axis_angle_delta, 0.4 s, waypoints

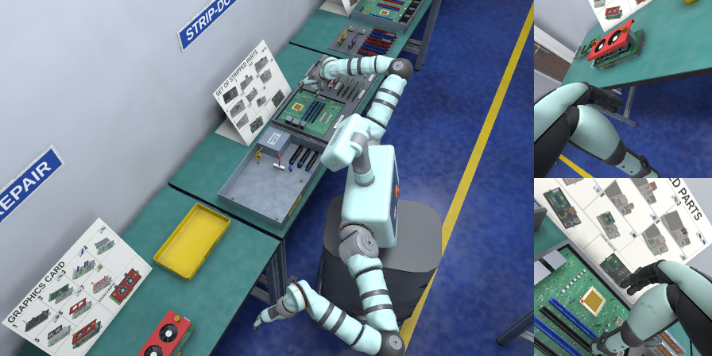R 381 -554 145, 0 -3 -100, 96 -29 1, 70, tips 13 -2 104, 17 80 105, 3 81 105. L 319 488 113, 0 0 -100, -87 -50 0, 81, tips 13 10 103, 18 -89 104, 3 -90 105. Base. Camera 143 913 1511, 19 -57 -80, -97 -23 -6

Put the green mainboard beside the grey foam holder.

right position: 0.0 -0.2 0.2; rotation: -0.51 -0.17 -0.84 0.1; gripper: 7.1; thumb: 0.0 0.0 0.0; index: 0.0 0.0 0.0; middle: 0.0 0.0 0.0
left position: 0.0 0.1 0.0; rotation: 0.42 -0.53 -0.74 0.4
base: 0.0 0.0 0.0
